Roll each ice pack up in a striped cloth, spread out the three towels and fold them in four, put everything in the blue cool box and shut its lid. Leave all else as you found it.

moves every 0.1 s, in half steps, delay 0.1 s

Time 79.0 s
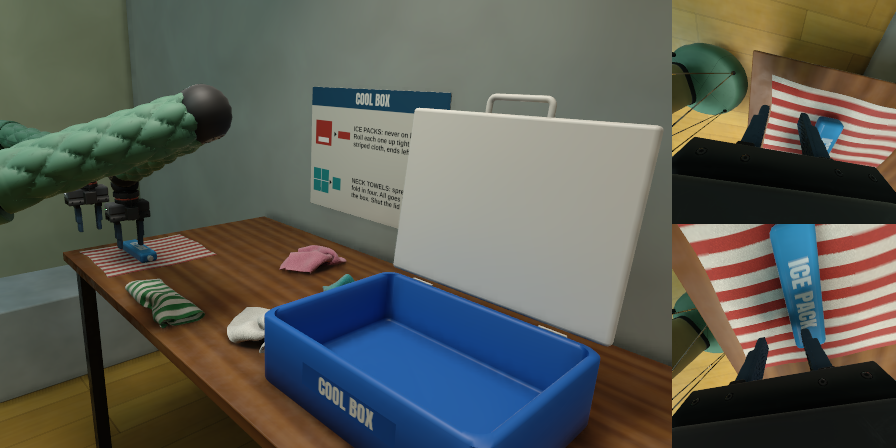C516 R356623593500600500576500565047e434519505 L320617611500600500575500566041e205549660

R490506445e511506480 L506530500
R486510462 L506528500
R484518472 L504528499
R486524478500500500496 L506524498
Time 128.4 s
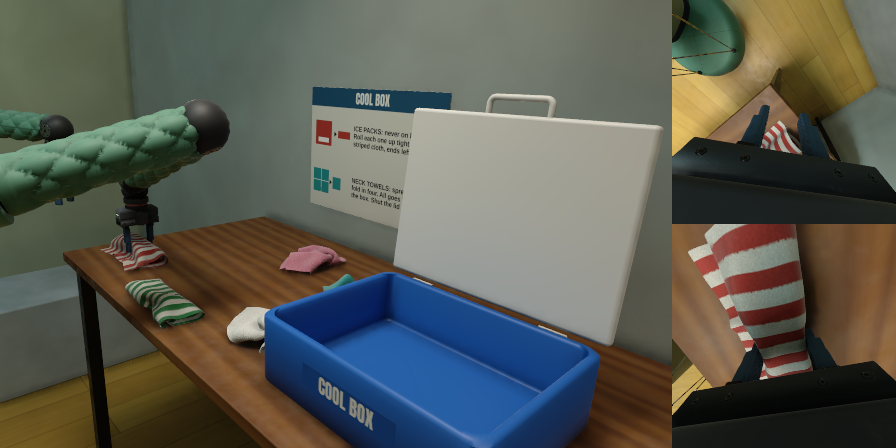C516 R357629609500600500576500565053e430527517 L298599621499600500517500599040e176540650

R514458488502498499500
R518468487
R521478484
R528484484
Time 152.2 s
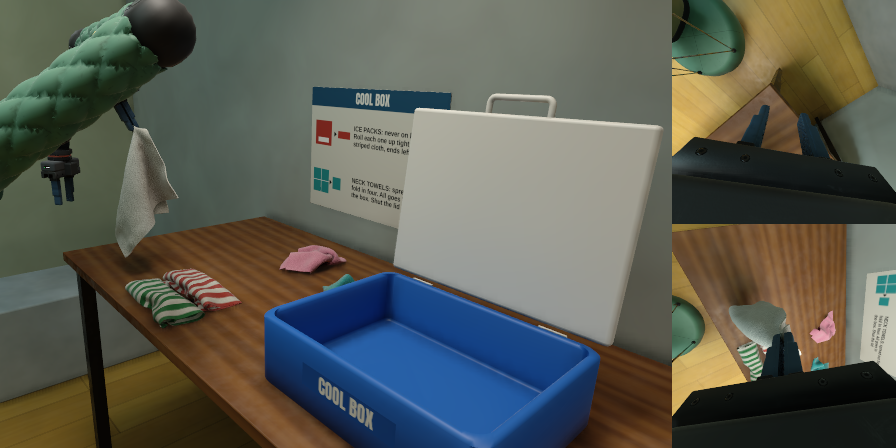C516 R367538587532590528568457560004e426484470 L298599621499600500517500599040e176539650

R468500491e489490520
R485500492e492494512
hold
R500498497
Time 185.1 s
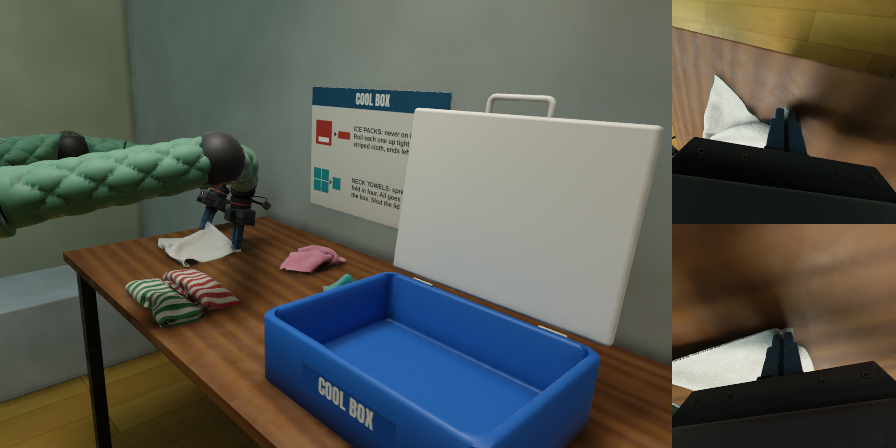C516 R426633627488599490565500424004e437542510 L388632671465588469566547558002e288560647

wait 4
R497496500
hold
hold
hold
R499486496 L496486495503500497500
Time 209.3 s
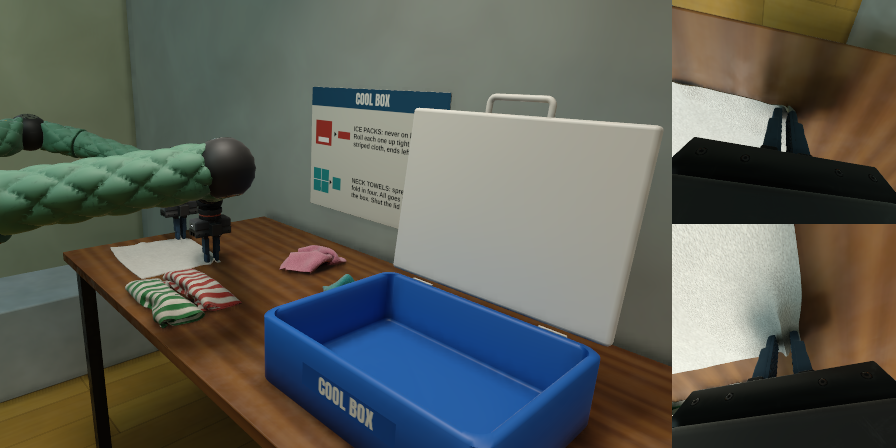C516 R413634601500600500578500563018e448543484 L375634652500600500577500563008e252549659

R495504494
R495504494500500500496
R492504494
R493504495498500501497
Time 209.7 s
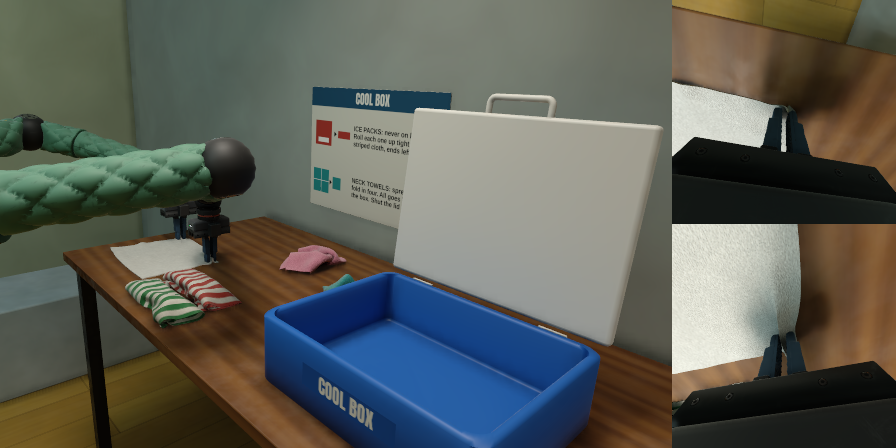C516 R412634600500600500578500563008e448543484 L375634652500600500577500563008e252549659

R493504495
R495504494
R493504492
R493504492
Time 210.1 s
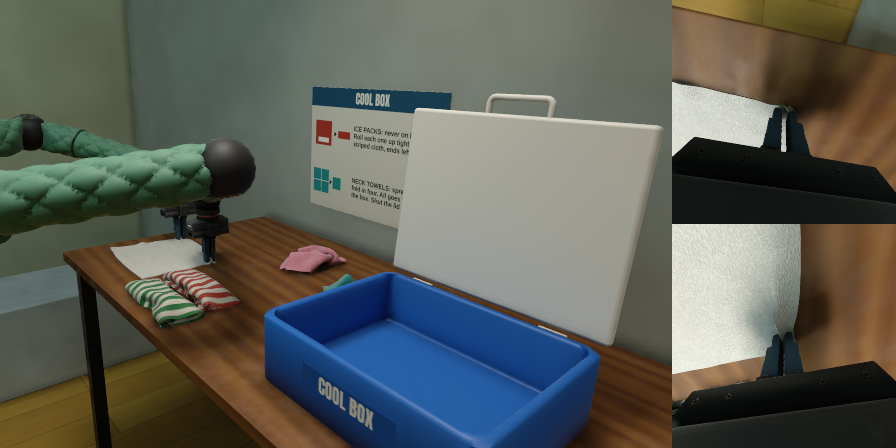C516 R411634600499600500578501563004e448543483 L375634652500600500577500563008e252549659

hold
hold
R497506497
hold
R497504497
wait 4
R497502497500500497500 L499498498
R497496497 L499494498502500499500
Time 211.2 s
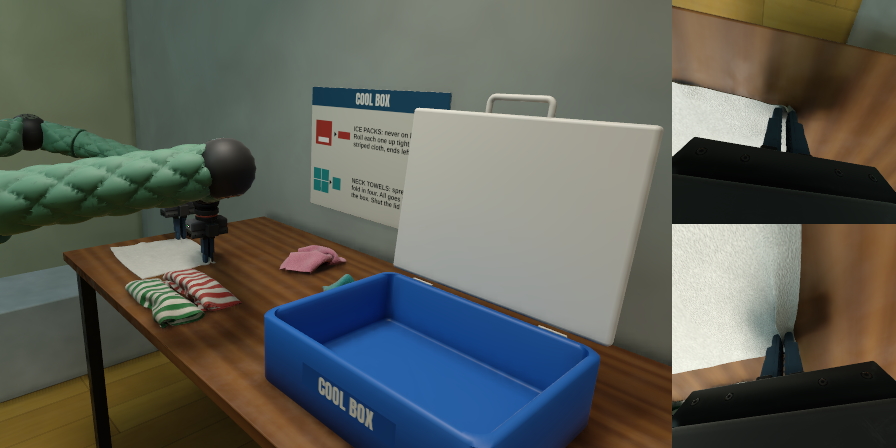C516 R411634599499600500578501563004e448543483 L375634652500600500577500563008e252549659

R496490495502500496500 L495486497502502496500
R492480494 L492480494502502496500
R491472492505500496500 L491472492503500495500
R491470492505500493500 L489470491505500493500
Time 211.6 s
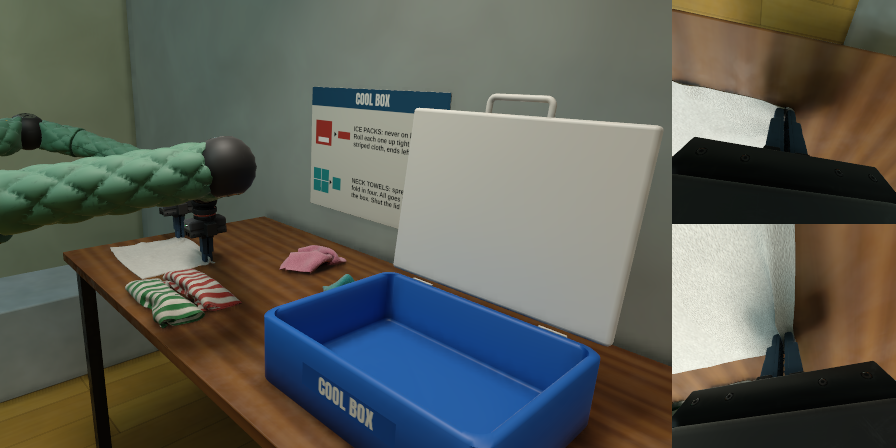C516 R410633599502600501578498563004e448542482 L374632652502600501578498563003e250548659

R489468491506500492500 L485466489506500492500
R485466489506500492500 L483466486506500492500
R483464486508500491500 L480464483506500492500e482482500
R481464484508500491500 L476466481506500492500e479482500
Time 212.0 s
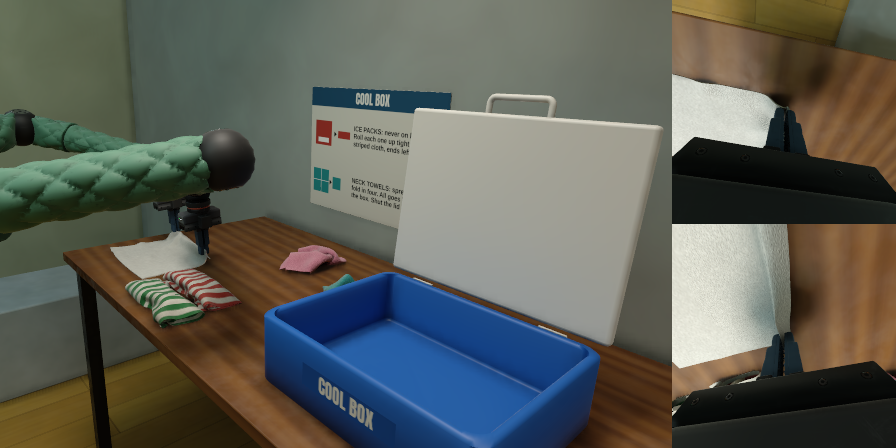C516 R408626597507600505577492563004e448538479 L372626649507600505577491563003e244545659

R480466483508500491500 L475464480508500491500e474488501
R479466481508500488500 L473466478509500489500
R477466483508500488500 L473466478509500489500
R476472481509500489500e496482498 L472470477509500489500
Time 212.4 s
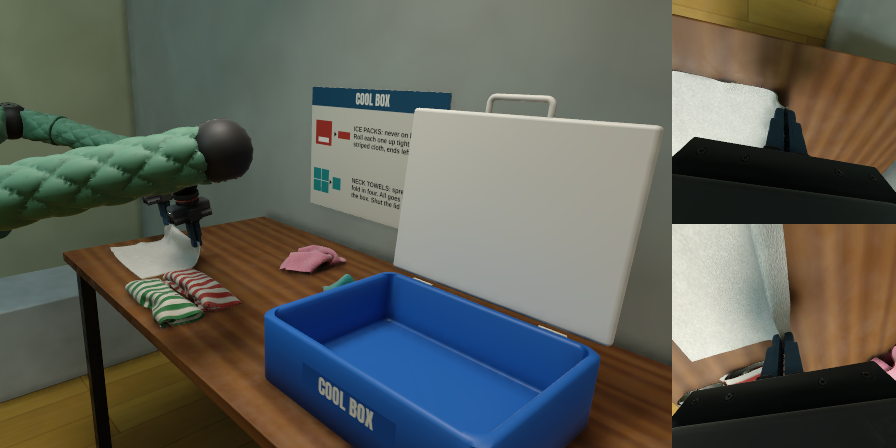C516 R404619593514598511576482562004e448533476 L367619645514598511576482562003e236540660

R475478480509500489500 L469478477508500488500
R473486478511500488500 L468486472508500488500
R473492478509500487500 L466494473511500488500
R473494478509498487500 L467496471512500487500
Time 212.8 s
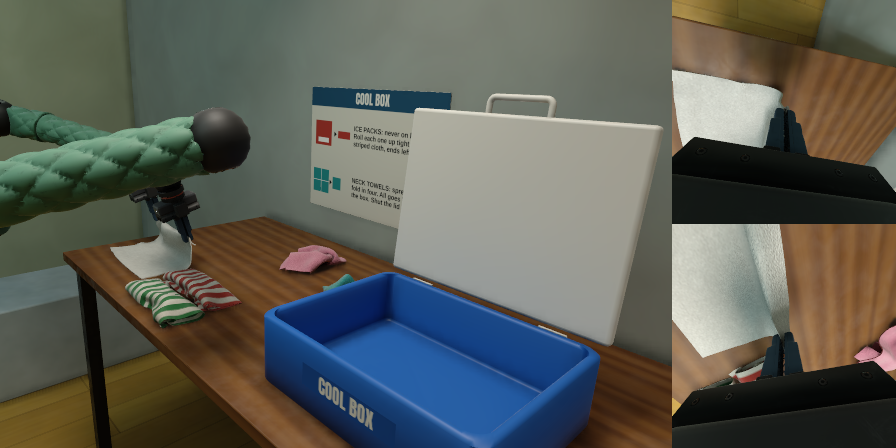C516 R399615589522596518574471560004e447529474 L361615640522596517574472561003e227538660

R472496477511498485500 L465496472511500485500
R472498477512500487500 L466496473509500487500e470508499
R473502478511500488500 L468500475509500489500e472508501
R477506480509500489500 L471506475509500489500e479510500
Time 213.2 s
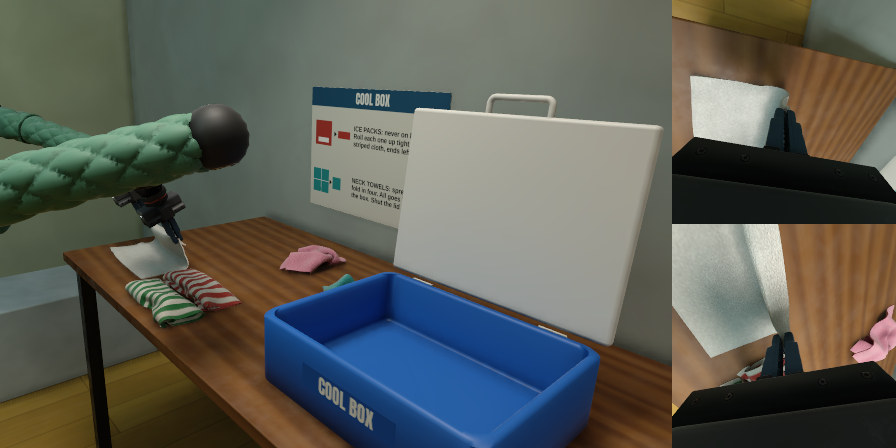C516 R393615585532591526570459558004e447527473 L353614635532591525571460558003e218539660

R479512481508500491500 L473514475509500489500
R479520481508500491500e497508521 L475520477509500489500
R481522482506500489500 L475522480508500491500
R481522482506500489500 L476522481508500491500
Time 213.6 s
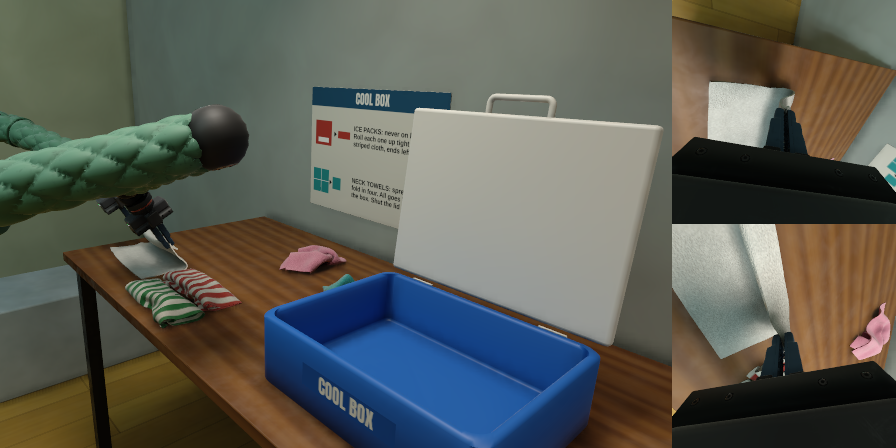C516 R389618581538587531567450555004e446528475 L348617630539587531567450555003e213542660

R481522484508500491500 L477522480506500492500
R484520485508500493500 L480520483505500493500
R485520486506500495500 L483518483505500493500
R487518488503500495500 L484518485506500495500
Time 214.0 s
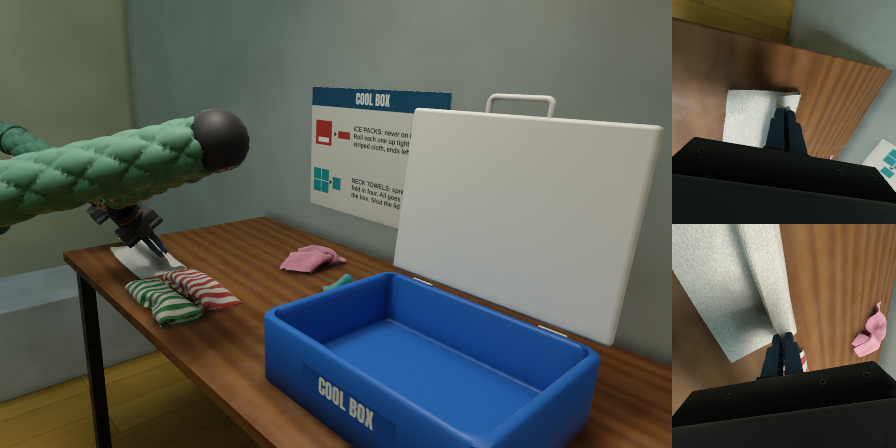C516 R385623578544582536563443553004e446530479 L343622627544583535564444552003e209546660

R489514491503500495500 L488516489505500496500
R493510492 L492510491
R498506494502500499500 L495504494502500499500
R499500496
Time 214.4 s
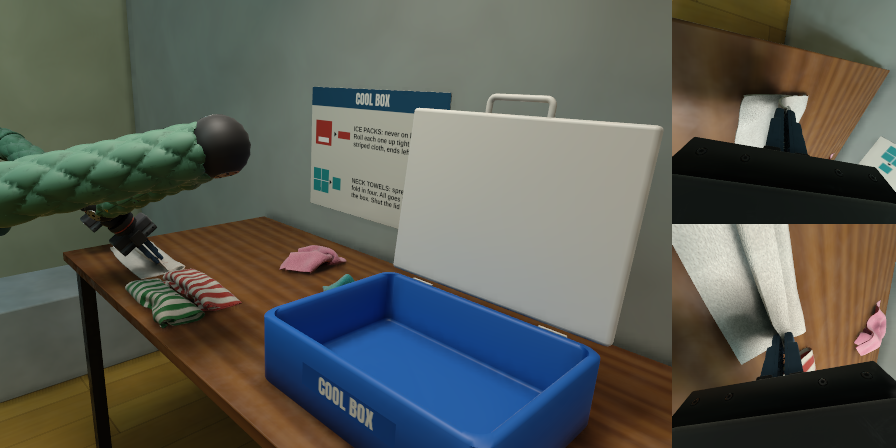C516 R383626576547580537562440551004e446533482 L341626624547580537562441551003e207550660

hold
hold
R497500497 L496500495
R495500494 L493500492
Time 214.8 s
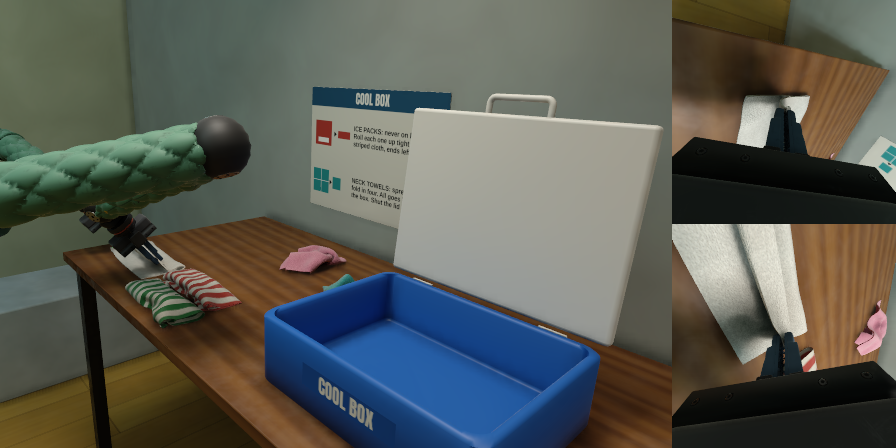C516 R383626576547580538562440551004e446533482 L340626624547580537562440551003e207550660

R492502491502502499500 L492500491
R493500492 L492500491
R496500495 L495500494
hold
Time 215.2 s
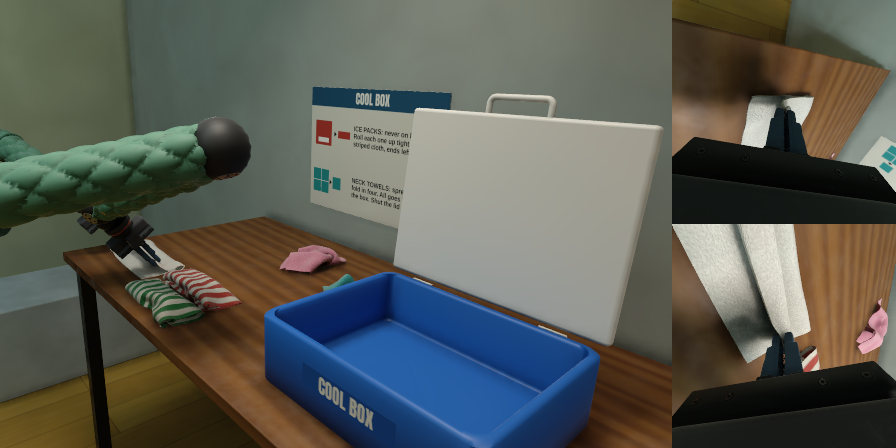C516 R382627575547580538562439550004e446534483 L339627623547580537562440551003e206551660

hold
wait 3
R499496496 L499496496
hold
hold
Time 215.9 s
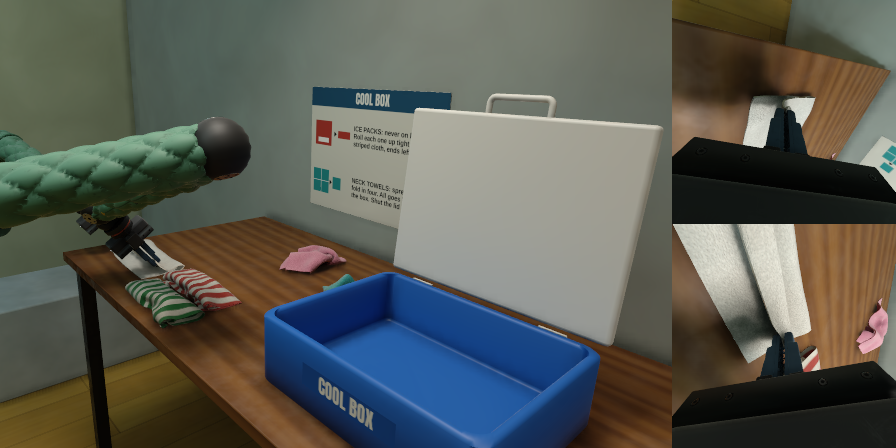C516 R381627575547580538562439550004e446534483 L339627623547580537562440551003e206551660

hold
R500498497501500502505 L500498497502500499506
R499498496501500502519e500500500 L499498496502500499520
R496498495 L496498495
R492498494500500500505 L493496495500500500505
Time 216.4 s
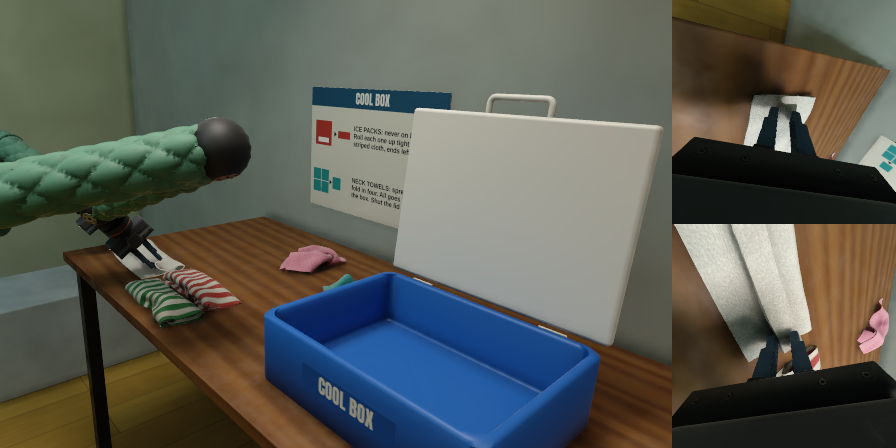C516 R381627575547580538562440550023e446534482 L338627622547580538562440550023e206551660

R488496489 L489494491
R485492486498500501504 L490492488500500500504
R484488485495500504500 L487488485498500504500
R483482486494500508504 L484482485494500508504
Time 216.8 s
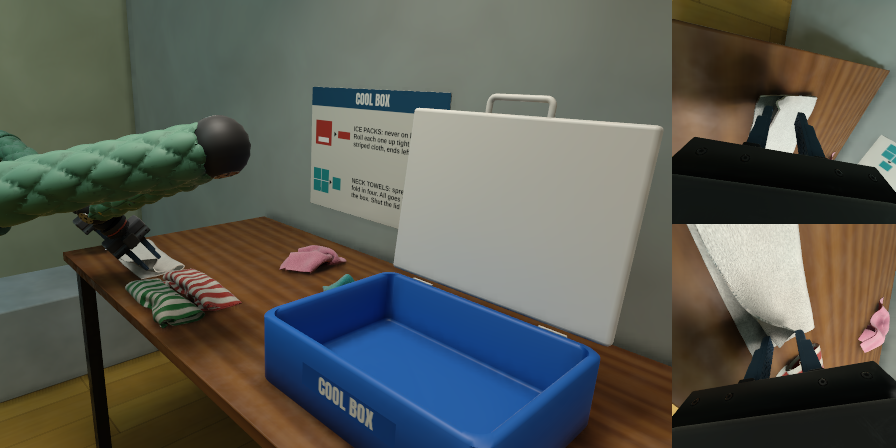C516 R379627573547580537562440550032e446533483 L337626621547580538562440550032e204551660

R481468487492500512500 L483470483491500511500e499470496
R481456490489500515500 L483460483488500513500
R483454493489500512500e498474486 L484458485491500513500
R488462495492500509500e498476489 L488466489494500511500
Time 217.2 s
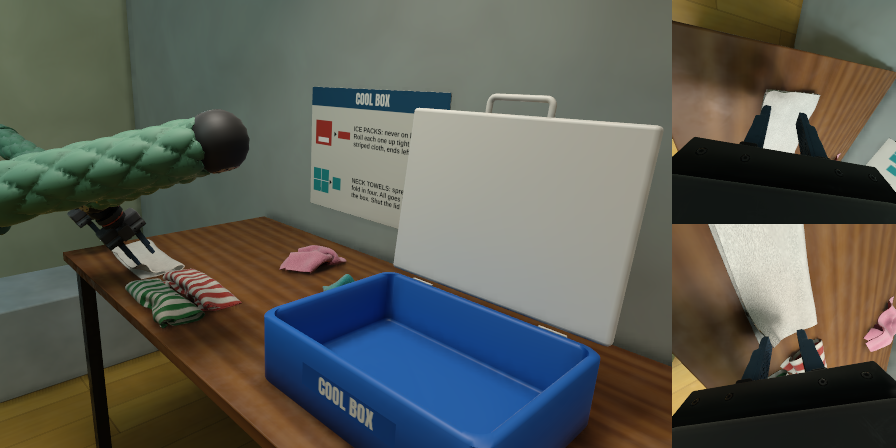C516 R375621571540586532567448554036e446530480 L333621618541585533566448554036e203545659

R492478497 L493480492
R497492497500500503503
hold
R502498499500500500500
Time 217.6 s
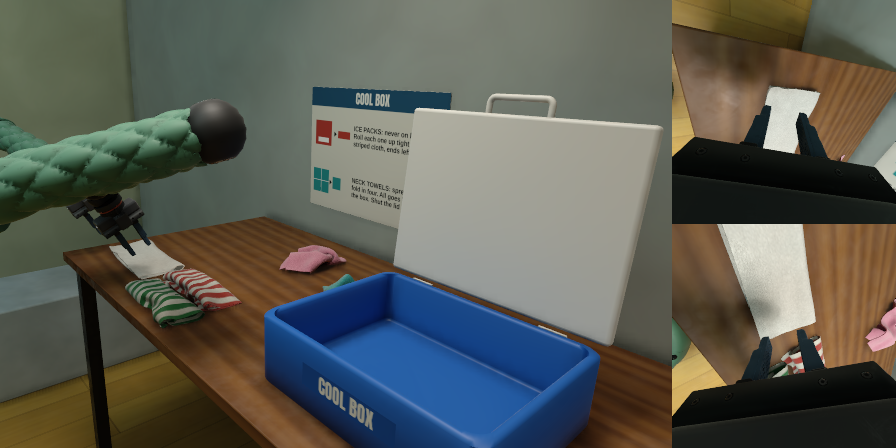C516 R373616570536588530569453556036e445526479 L331617617537588530568452555036e203542658

hold
hold
hold
R517488501497494500500 L509494495496494501503
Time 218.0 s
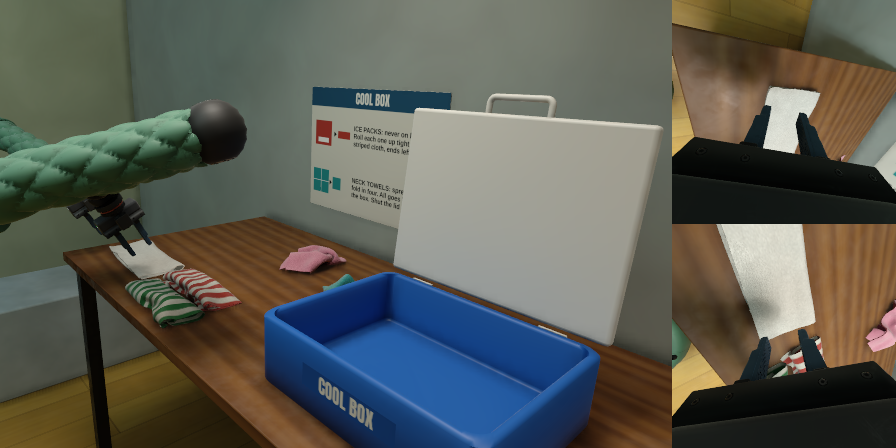C516 R374616571536588529569453556039e445526479 L331617617537588530568452555036e203542658

R536478508494486502500 L519490494491486502500
R559468513490478504500 L531488489487480503500
R574462515485472505500 L539486487484474503500
R581458520485470505500e507494438 L542486485481470503500
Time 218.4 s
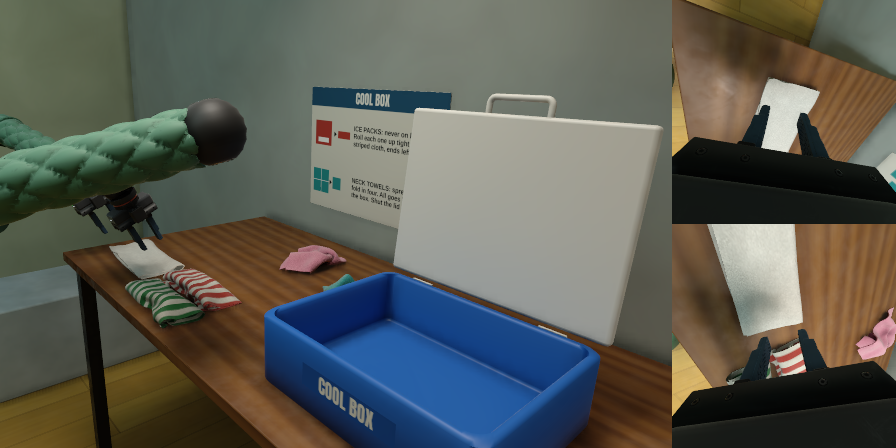C516 R383612573531591528562458566039e447525471 L336615616532591527562458566039e208541659

R579458521485470505500e505492448 L541488483481470503500
R575464522485470505500 L541490480481470503500
R572472522485470505500 L537492479483470504503
R573478524485468505500 L537492476483470504500e564498500
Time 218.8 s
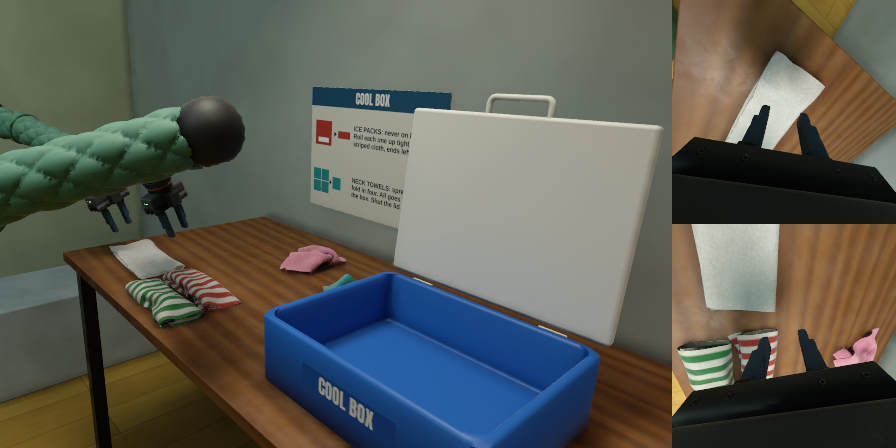C516 R399604578522595524547469582039e448524458 L345614612524595521546470583039e221539660

R571484523487470503500 L535496470483470504500e562498499
R566490525490470498500 L534498466487468503500e567504498
R566492525493470495500 L535500464490466504500e571504497
R568494526495470494500 L538502462490466504500e576502493
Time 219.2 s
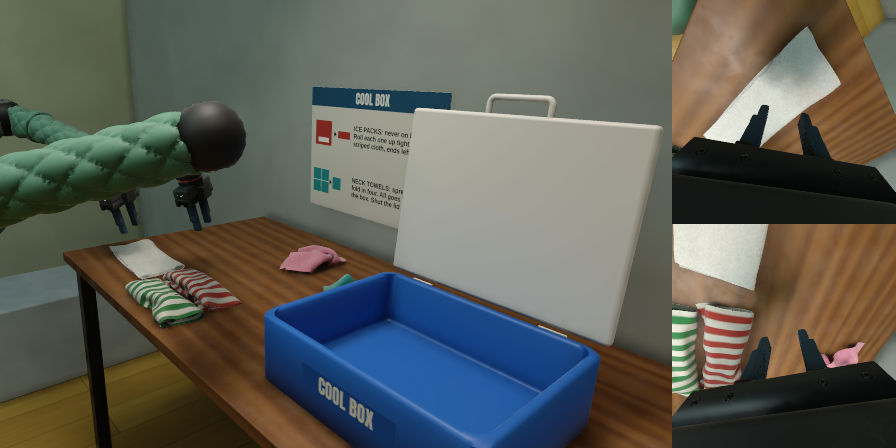C516 R415602583516597519527477593039e448525455 L353613606517597515526480594042e234538659

R566494527496472495500 L540502460491466502500
R565496529495472497500 L540504457493466504500
R563494527493472495500e501508526 L541504456491466505503
R563494527495470494500e499504527 L541506456490466504500
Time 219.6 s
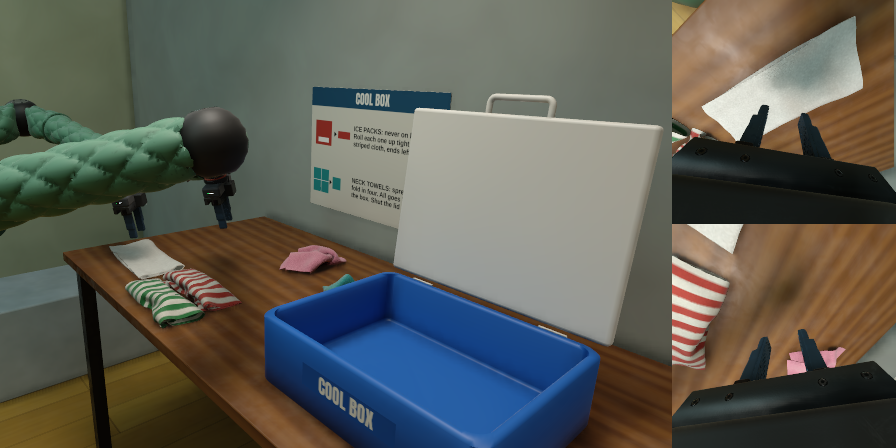C516 R429602589514597518507480598039e449528456 L362615598510599513502487599042e249538657

R562494529495470494500 L540506457491466502500
R559494528495472494500 L537508460491468502500
R557494530495472494500 L536510459490468504500
R556496528496472495500 L532510464490466504500e559518483
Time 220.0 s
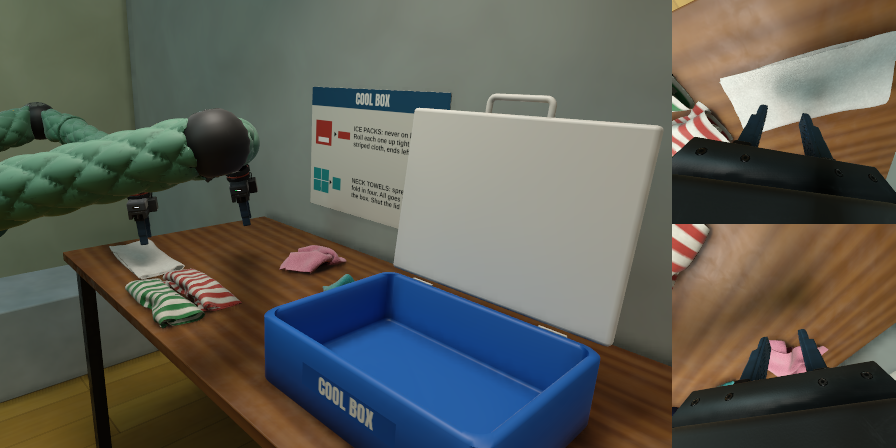C516 R443601595514597517485485598039e449528460 L371617589505600508478494597045e263539654

R555496529496472495500 L529510467493466504500e551512485
R553494528495472494500 L525512471493466504500
R552496529495470494500 L520512475490468504500
R550498533495472494500 L516514481493474501500
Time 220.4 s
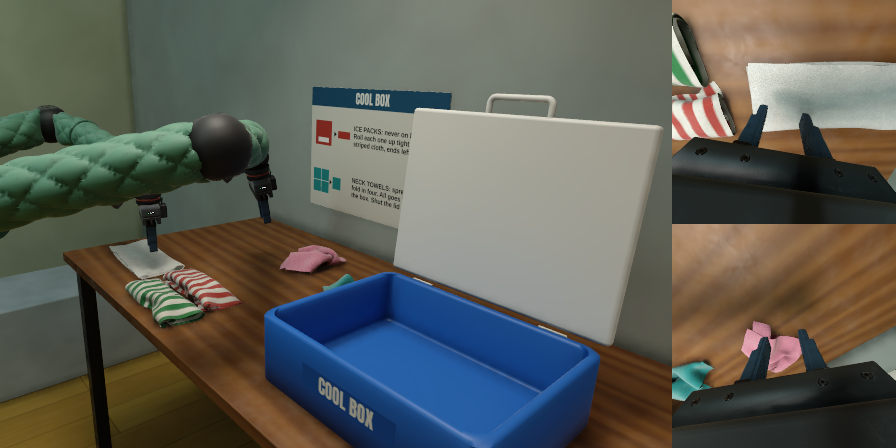C516 R455601601513598517464489593039e449530465 L377620582500600502455498589045e274541651

R547500533495472494500e495514552 L511516485496480501500
R546502532496472495500e495514552 L509522487498486501500
R545504530496474495500 L508526488500490500500
R545508530498474494500 L506530489500490497500
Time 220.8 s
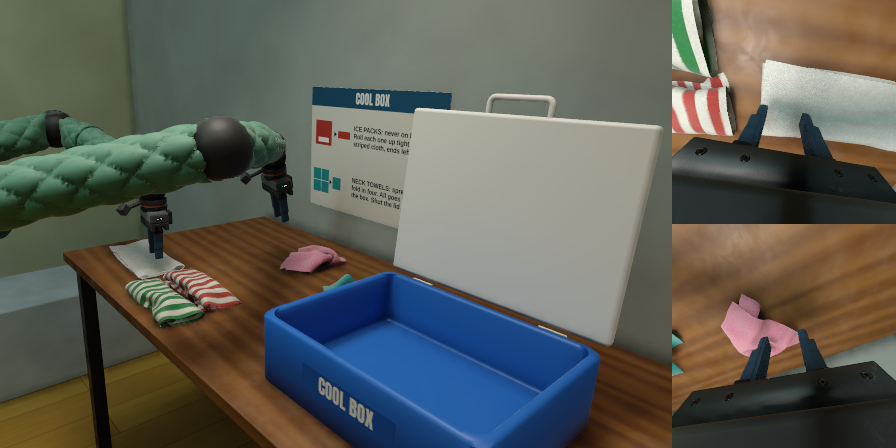C516 R466602608513598516445494583039e448532472 L380624579499600500443500582045e278544650

R539508530498474494500 L503530492499490498500
R529508525498478494500 L502524496500492500500
R521504519499484496500 L499518498
R509500511 L497510500
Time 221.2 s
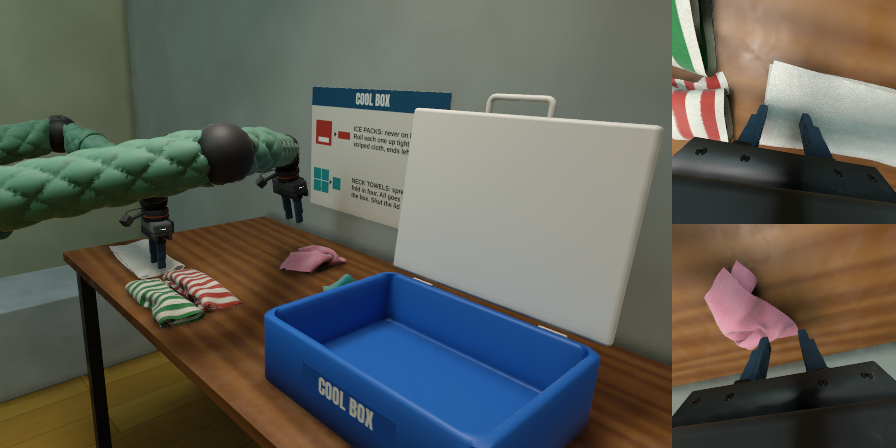C516 R474605614513598516432498573039e447535479 L382631578499600499438500578045e281548649

hold
hold
hold
hold
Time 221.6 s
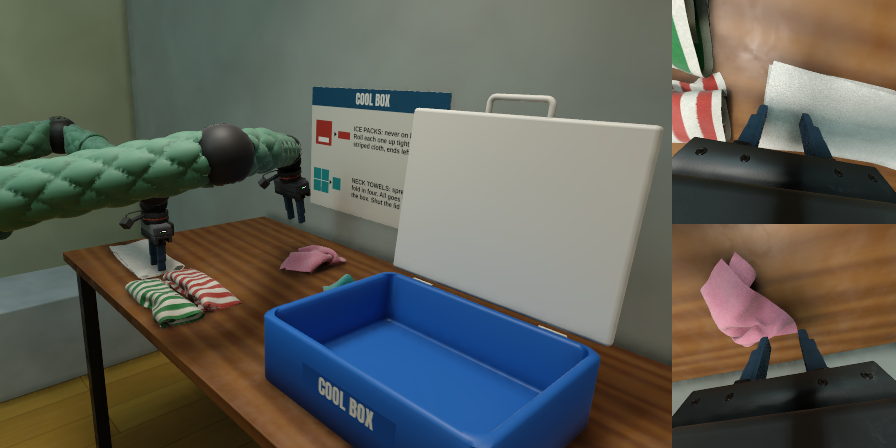C516 R475605615513598516430498572039e447536481 L381632578500600500438500578045e281549649

hold
hold
R496494501 L496496501
hold
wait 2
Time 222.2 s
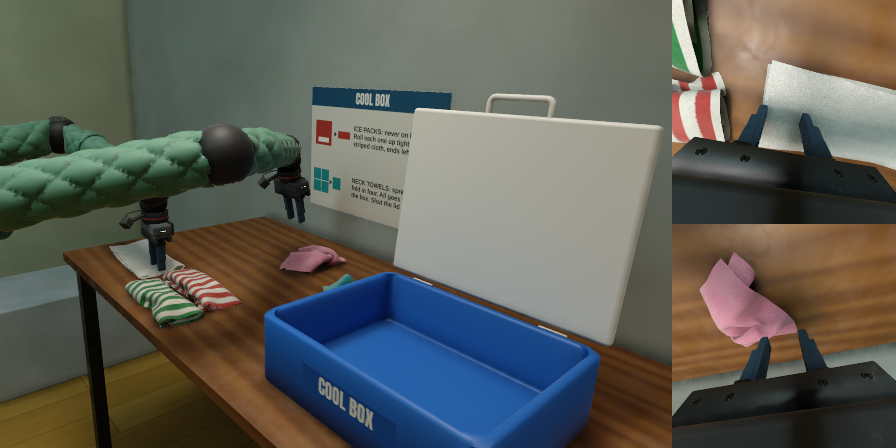C516 R475604615514598516430498572039e447536481 L381632578500600500438500578045e281549650

hold
L497500500
L497502500
L497504500
L499504498
L499502498
